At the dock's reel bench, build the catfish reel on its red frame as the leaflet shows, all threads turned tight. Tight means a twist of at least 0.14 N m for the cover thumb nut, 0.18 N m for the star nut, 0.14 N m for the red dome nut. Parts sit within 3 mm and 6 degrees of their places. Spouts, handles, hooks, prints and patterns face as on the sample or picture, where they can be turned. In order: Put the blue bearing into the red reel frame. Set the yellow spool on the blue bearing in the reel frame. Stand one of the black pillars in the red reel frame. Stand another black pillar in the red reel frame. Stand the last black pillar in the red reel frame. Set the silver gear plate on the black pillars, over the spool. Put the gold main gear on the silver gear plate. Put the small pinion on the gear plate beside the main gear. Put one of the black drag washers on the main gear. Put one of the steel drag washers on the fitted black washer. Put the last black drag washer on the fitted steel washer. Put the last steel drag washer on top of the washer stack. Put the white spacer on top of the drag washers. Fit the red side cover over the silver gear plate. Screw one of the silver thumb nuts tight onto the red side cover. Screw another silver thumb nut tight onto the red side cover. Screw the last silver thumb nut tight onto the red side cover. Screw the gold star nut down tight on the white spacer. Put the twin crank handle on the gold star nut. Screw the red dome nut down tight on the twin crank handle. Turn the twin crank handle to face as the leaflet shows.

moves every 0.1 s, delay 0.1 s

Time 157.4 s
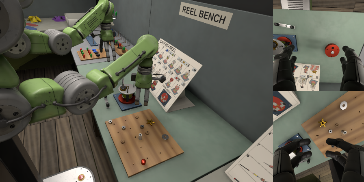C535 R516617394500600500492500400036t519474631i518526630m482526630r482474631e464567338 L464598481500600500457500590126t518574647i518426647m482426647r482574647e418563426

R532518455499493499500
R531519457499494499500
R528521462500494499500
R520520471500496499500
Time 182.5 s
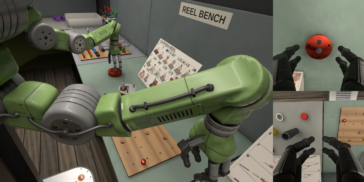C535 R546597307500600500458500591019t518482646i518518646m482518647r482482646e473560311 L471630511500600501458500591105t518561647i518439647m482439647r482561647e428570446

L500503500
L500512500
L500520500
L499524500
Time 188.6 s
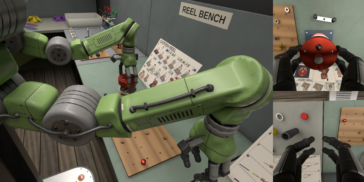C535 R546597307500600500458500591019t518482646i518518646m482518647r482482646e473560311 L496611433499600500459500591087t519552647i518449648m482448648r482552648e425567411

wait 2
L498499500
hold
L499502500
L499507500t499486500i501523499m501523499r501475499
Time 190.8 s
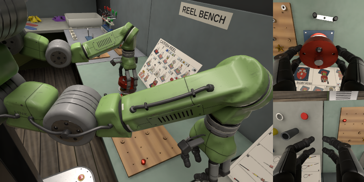C535 R546597307500600500458500591019t518482646i518518646m482518647r482482646e473560311 L496615434500600500459500591088t519553647i518449647m482449647r482552647e424570411

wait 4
L498499501
hold
hold
hold
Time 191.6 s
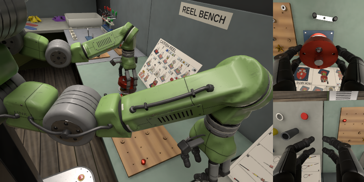C535 R546597307500600500458500591019t518482646i518518646m482518647r482482646e473560311 L496615434500600500459500591088t519553647i518449647m482449647r482552647e424570411

L499499500501500498500
L498499500502500496500
L498499499502500495500
R498499500 L498499499502500495500
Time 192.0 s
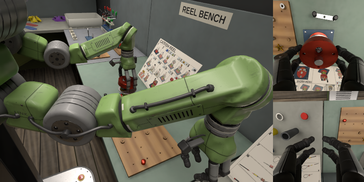C535 R546598307500600500458500591019t518482646i518518646m482518647r482482646e473560311 L496615434504600502459500591088t519553647i518449647m482449647r482552647e422571410

L498500500502500496500
L498500500502500496500
L498500500502500495500
L498500500502500495500
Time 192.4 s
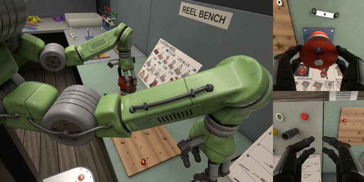C535 R546597307500600500458500591019t518482646i518518646m482518647r482482646e473560311 L496615434510599505459500591088t519553647i518449647m482449647r482552647e419574409

L498500500502500496500
L498500500502500496500
L498500500501500497500
hold
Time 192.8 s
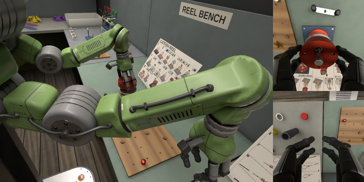C535 R546597307500600500458500591019t518482646i518518646m482518647r482482646e473560311 L495616434516598508459500591088t519553647i518449647m482449647r482552647e415576408

hold
hold
L500501500
L500502500
hold
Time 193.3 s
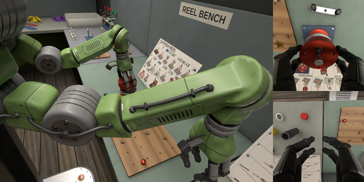C535 R546598307500600500458500591019t518482646i518518646m482518647r482482646e473560311 L496616434517598508459500591088t519553647i518449647m482449647r482552647e414577408

hold
hold
L498501499
L498502499
L498503500
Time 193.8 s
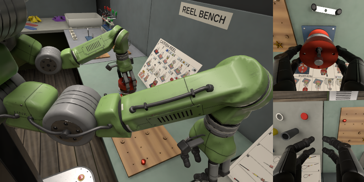C535 R546597307500600500458500591019t518482646i518518646m482518647r482482646e473560311 L496617433517598508459500591088t519553647i518449647m482449647r482552647e414577408

L499503500
L499503500
L499503500
L499502500
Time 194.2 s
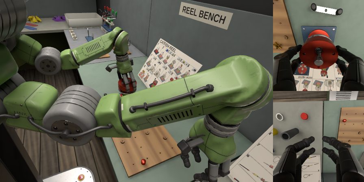C535 R546597307500600500458500591019t518482646i518518646m482518647r482482646e473560311 L496619433517598508459500591088t519553647i518449647m482449647r482552647e414578407

L499501500
hold
hold
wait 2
L499501500
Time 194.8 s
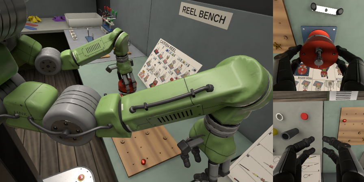C535 R546597307500600500458500591019t518482646i518518646m482518647r482482646e473560311 L496619433517598508459500591088t519553647i518449647m482449647r482552647e414578407

L499503500
L499503500
L498503500
L498503500
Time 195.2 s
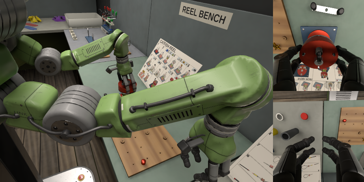C535 R546597307500600500458500591019t518482646i518518646m482518647r482482646e473560311 L496621433517598508459500591088t519553647i518449647m482449647r482552647e414579407

L499502500
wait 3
Lt500493500i500512500m500512500r500488500
Lt500499500i500500501m500500501r500500501
Lt500501500i500499500m500499500r500501500
Lt500502500i500498500m500498500r500501500
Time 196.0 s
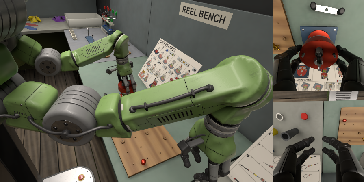C535 R546597307500600500458500591019t518482646i518518646m482518647r482482646e473560311 L496622433517598508459500591090t519554647i518447647m482447648r482554648e413579407

Lt500502500i500499500m500499500r500502500
Lt500503500i500498500m500498500r500502500
L498500500t500508500i500492500m500492500r500509500
Lt499506499m500493499r500507499
Li500494499r500504499
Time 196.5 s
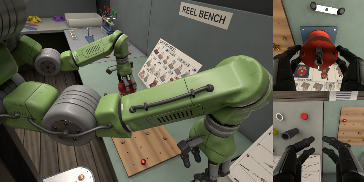C535 R546597307500600500458500591019t518482646i518518646m482518647r482482646e473560311 L496622433517598508459500591098t519558647i518444647m482444648r482558648e413579407

Lt499501500
hold
Lm500499500
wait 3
R496496507t500498500i500502500m500502500r500498500 L500492500499500501500
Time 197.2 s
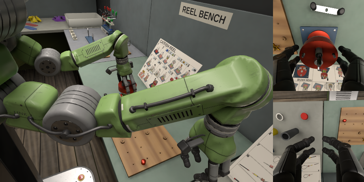C535 R546597307500600500458500591019t518482646i518518646m482518647r482482646e473560311 L496622433517598508459500591108t518562647i518438646m482438647r482562647e413579407

R493494517500501500500 L500483500499500503500
R488499529500502500500 L499471501499500503500
R485507539500502500500 L498462502499500503500
R482513545500502500500e485510512 L495456507498500503500e509487504
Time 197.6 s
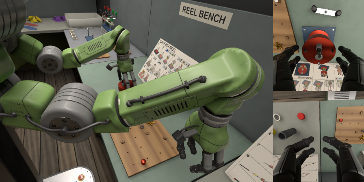C535 R543597314500600500459500591023t518481646i518520647m482519647r482481647e470560313 L496615433514599506460500591108t518562647i518438646m482438647r482562647e416576408

R481517547500502500500 L491457515498500504500
R480519547500502500500 L484468528498499504500
R479519546501502500500 L476481539498499504500
R476518545501502501500 L471490544499500504500
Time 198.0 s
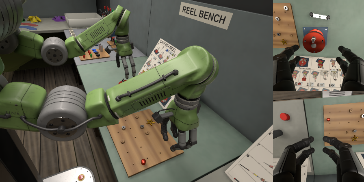C535 R535604333501600499462501592023t518481646i518520647m482520647r482480647e464566318 L492598440509599504459500591108t518562647i518438646m482438647r482562647e420567411

R474517544501502500500 L470493546499500504500
R471516542501502500500 L471495546499499503500
R468516541501503500500 L471496546499499503500
R465515539 L471496545499499504500
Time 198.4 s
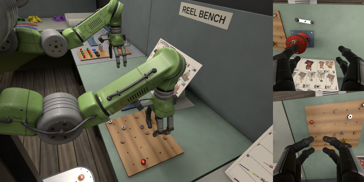C535 R524612352500600500465501593023t518481646i518520647m482520647r482480647e458574321 L479595459504600501459501591108t518562647i518438646m482438647r482562647e418561417

R463514537501502501500e492507501 L472496545e503492519
R461513534501502501500e492502501 L473499543501500502500e502498519
R459512532501502500500 L475502539
R458512532501502500500 L480506529
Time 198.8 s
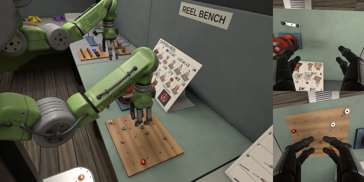C535 R508618369500600499468500595023t518481646i518520647m482520647r482480647e451578322 L467594479501600499458501591108t518562647i518438646m482438647r482562647e418557425

R458512531501503500500 L487509518
R461514529 L494506508
R465516526501502501500
R474516520
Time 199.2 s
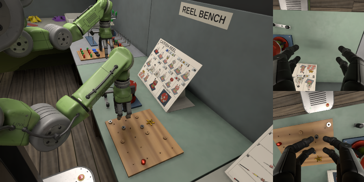C535 R491624382501600500471501596023t518481646i518520647m482520647r482480647e447583322 L461597488500600500458500591108t518562647i518438646m482438647r482562647e418559429

R483515512 L500499498500499500500
R492509505
L500499498500500500500
hold
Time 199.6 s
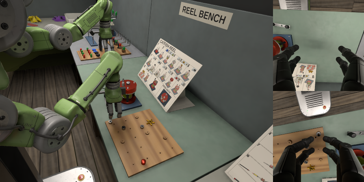C535 R482630388500600500472500596023t518481646i518520647m482520647r482480647e446586323 L461597488500600500457500590108t518562647i518438646m482438647r482562647e418559429

R500499498500500500500
L499499499
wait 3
L500499498
hold
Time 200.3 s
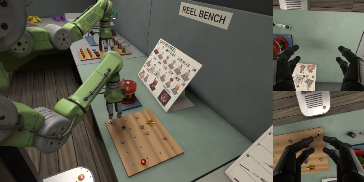C535 R482630388500600500472500596023t518481646i518520647m482520647r482480647e446586323 L461597488500600500458500591108t518562647i518438646m482438647r482562647e418559429

L500498498
hold
L500499498
hold
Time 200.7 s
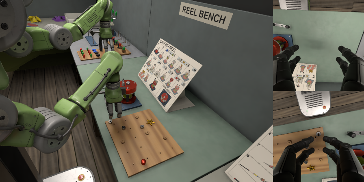C535 R482630388500600500472500596023t518481646i518520647m482520647r482480647e446586323 L461597488500600500458500591108t518562647i518438646m482438647r482562647e418559429

R499505499
R500514500
R500519500
R500521499
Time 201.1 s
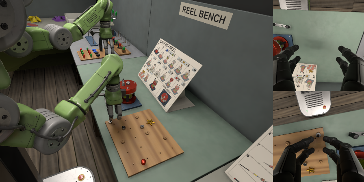C535 R482634389500600500472500596023t518481646i518520647m482520647r482480647e446587323 L461597488500600500458500591108t518562647i518438646m482438647r482562647e418559429

R499518499
R499513499
R499508498
hold
